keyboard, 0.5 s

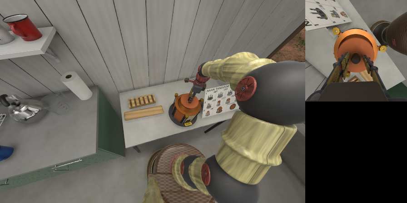R 297 651 446, 1 100 0, -38 0 -93, 48. Base. Camera 924, 0 84 54, 100 0 0

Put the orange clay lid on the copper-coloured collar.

> a5 r70 s25 z40
